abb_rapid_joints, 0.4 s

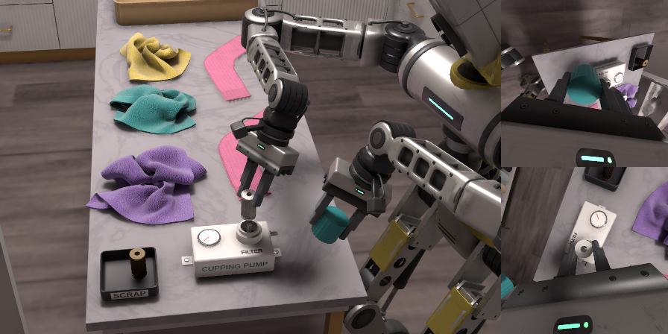R joints 92 37 -87 114 -109 80 60, 468 -83 974, 41 13 -90, 31 -95 0, 28. L joints 112 38 -100 129 -97 72 147, 383 71 997, 37 -17 -91, 72 -57 40, 51. Torso joints 379. Base. Camera 948 860 1902, -35 -69 -63, -90 43 2
T_ROB_R: MoveAbsJ [92.0,37.4,-86.6,114.5,-108.9,80.5,60.2], vmax, fine, tool0;
T_ROB_R: g_MoveTo 28.2;
T_ROB_L: MoveAbsJ [112.4,38.0,-100.3,129.5,-96.8,72.5,146.9], vmax, fine, tool0;
T_ROB_L: g_MoveTo 50.7;
Set_torso [378.7];
Set_base [0.0,0.0,0.0];

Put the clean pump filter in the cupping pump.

T_ROB_R: MoveAbsJ [91.1,37.2,-87.1,114.7,-110.3,79.6,60.4], vmax, fine, tool0;
T_ROB_R: g_MoveTo 0.0;
T_ROB_L: g_MoveTo 40.8;
Set_base [-0.2,0.0,0.0];
